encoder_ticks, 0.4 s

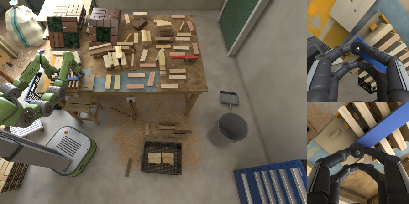R joints -22 39 14 51 132 131 72, 608 13 850, 0 0 -100, 14 99 0, 21, tips 17 -18 146, 18 19 146, -18 6 141, -18 -4 141. L joints -3 -23 83 45 132 132 -63, 484 176 850, 0 -1 -100, 95 -30 0, 21, tips 19 18 146, 18 -19 146, -18 -5 141, -18 5 141. Torso joints 681. Base. Camera 127 -971 2091, 40 20 -89, 47 -88 2
1800,2496,2203,2628,3552,3541,2866,21,17,-18,146,18,19,146,-18,6,141,-18,-4,141,2018,1787,2994,2555,3552,3552,1329,21,19,18,146,18,-19,146,-18,-5,141,-18,5,141,681,0,0,2048

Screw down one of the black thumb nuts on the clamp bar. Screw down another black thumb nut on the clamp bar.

1799,2498,2205,2628,3549,3544,2866,6,19,11,131,17,-20,123,-18,-18,127,-18,20,126,2021,1760,3022,2555,3554,3547,1135,6,18,-10,132,18,20,124,-18,19,127,-18,-19,127,678,0,0,2048
